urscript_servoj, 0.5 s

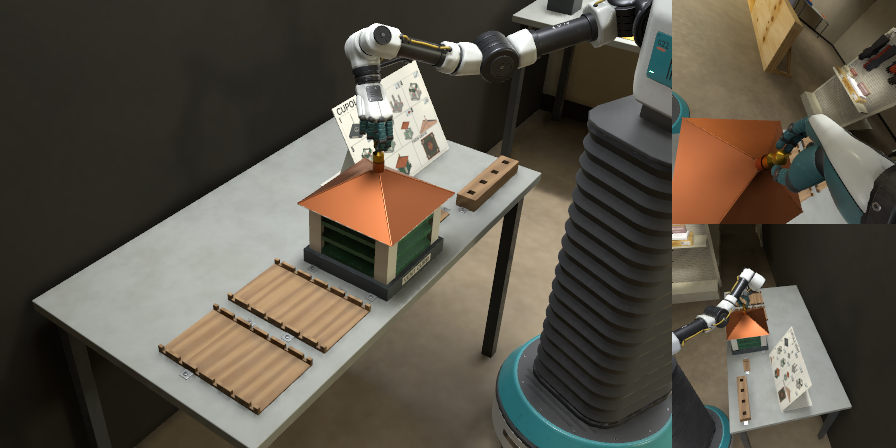R joints 68 19 41 46 -105 -78, 613 -317 332, 1 0 -100, 27 96 0, 24, tips 15 28 124, 24 66 125, 7 66 125, -10 40 66, -21 40 60. Torso joints 458. Base. Camera 1499 984 1222, -41 -70 -58, -86 50 1
servoj([1.1798, 0.3264, 0.7125, 0.7963, -1.8242, -1.3588])
rq_move(192)
set_thumb([0.015, 0.028, 0.124])
set_index([0.024, 0.066, 0.125])
set_middle([0.007, 0.066, 0.125])
set_ring([-0.010, 0.040, 0.066])
set_little([-0.021, 0.040, 0.060])
set_torso([0.458])
set_base([0.000, 0.000, 0.0000])

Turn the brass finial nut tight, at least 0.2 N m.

servoj([1.0067, 0.3492, 1.0371, 0.8132, -1.7672, -1.0023])
rq_move(244)
set_thumb([0.016, 0.038, 0.121])
set_index([0.023, 0.060, 0.124])
set_middle([0.006, 0.058, 0.123])
set_ring([-0.010, 0.040, 0.064])
set_little([-0.021, 0.040, 0.058])
set_base([0.000, 0.000, 0.0002])
